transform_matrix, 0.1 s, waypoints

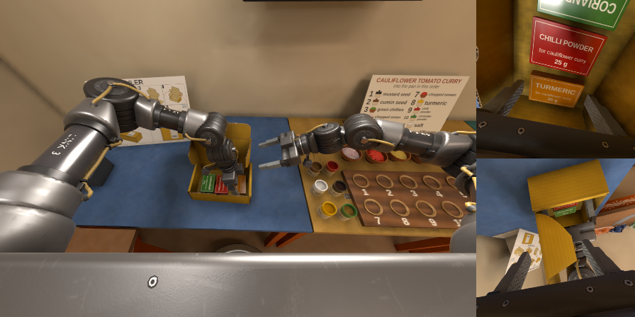R 459 -87 172, 6 86 -50, -100 7 0, 84. L 426 4 35, -2 -24 -97, 100 -4 -1, 100. Base. Head 0 54. Camera 124 0 625, 58 0 -81, 0 -100 0
right matrix: -0.031 -0.998 0.063 0.459 -0.502 0.070 0.862 -0.087 -0.865 -0.005 -0.503 0.172; gripper: 0.084
left matrix: 0.041 0.999 -0.020 0.426 0.970 -0.044 -0.238 0.004 -0.239 -0.010 -0.971 0.035; gripper: 0.100
base: 0.000 0.000 0.000
head: 0.001 0.951

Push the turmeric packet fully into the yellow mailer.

right matrix: -0.030 -0.998 0.059 0.459 -0.501 0.066 0.863 -0.087 -0.865 -0.004 -0.502 0.172
left matrix: 0.041 0.999 -0.017 0.425 0.970 -0.044 -0.240 0.004 -0.241 -0.007 -0.971 0.020; gripper: 0.101
